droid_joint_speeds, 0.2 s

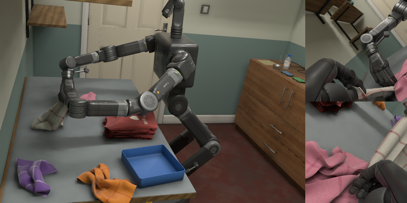R joints 74 5 -72 47 97 -67 -61, 563 49 15, 1 1 -100, -5 100 1, 15, tips 16 31 124, 21 61 125, 4 61 125, -12 62 121, -28 64 109. L joints 59 39 -25 44 122 -92 -85, 569 294 137, 13 -66 -74, -14 73 -67, 0, tips 10 -57 120, 25 -53 124, 5 -70 126, -12 -55 121, -28 -57 109. Torso joints 274. Base. Camera 600 1678 784, -27 -88 -40, -96 23 13

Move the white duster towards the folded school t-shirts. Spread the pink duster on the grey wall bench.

[0.00, 0.00, 0.00, 0.01, 0.00, 0.00, 0.01, 1.00, 0.000, 0.000, 0.000, 0.000, 0.000, 0.000, 0.000, 0.000, 0.000, 0.000, 0.000, 0.000, 0.000, 0.000, 0.000, 0.00, 0.12, -0.13, 0.09, 0.17, 0.06, 0.02, 1.00, 0.000, 0.000, 0.000, 0.000, 0.000, 0.000, 0.000, 0.000, 0.000, 0.000, 0.000, 0.000, 0.000, 0.000, 0.000, -0.002, 0.000, 0.000, 0.00]
